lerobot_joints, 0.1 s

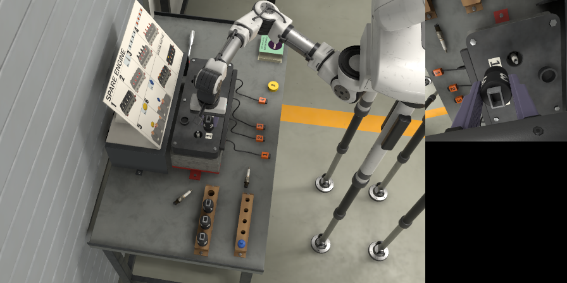R joints 34 99 -77 107 102 -99 -16, 683 162 249, 1 1 -100, 100 0 1, 35. Torso joints 643. Base. Camera 531 1017 1681, 8 -48 -87, -99 -16 0
{"j1.pos": 34.4, "j2.pos": 98.8, "j3.pos": -77.3, "j4.pos": 106.7, "j5.pos": 102.0, "j6.pos": -98.7, "j7.pos": -15.8, "grip.pos": 32, "t1.pos": 642.8, "forward.pos": 0.0, "left.pos": 0.0, "turn_left.pos": 0.0}

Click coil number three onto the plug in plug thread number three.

{"j1.pos": 41.0, "j2.pos": 99.7, "j3.pos": -76.4, "j4.pos": 106.8, "j5.pos": 103.2, "j6.pos": -99.4, "j7.pos": -22.0, "grip.pos": 0, "t1.pos": 642.1, "forward.pos": 0.0, "left.pos": 0.0, "turn_left.pos": 0.0}
